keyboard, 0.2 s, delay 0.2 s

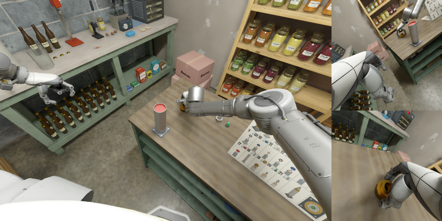R 124 684 614, 0 100 0, -8 0 100, 65, tips 12 11 134, 26 93 136, 7 92 135, -11 44 70. L -464 456 455, 5 100 -6, -73 0 -69, 37, tips 13 -14 128, 16 -88 129, 7 -47 80, -11 -43 71. Base. Camera 708, 0 76 65, 100 0 0

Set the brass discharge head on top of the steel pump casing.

R> x8 thumb 1 1 0 index 0 -2 0 middle 0 -2 0
